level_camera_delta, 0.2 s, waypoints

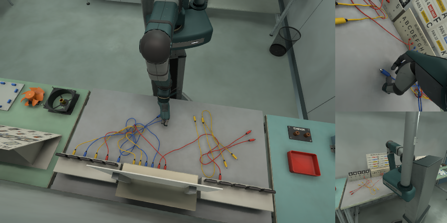R -35 931 409, -15 99 -1, 7 0 -100, 14, tips 17 26 106, 17 68 108, 7 44 75. Base. Camera 943, -1 90 44, 100 1 0

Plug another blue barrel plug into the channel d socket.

R502513499500503498501t500500500i500500500m500500500 B500500500
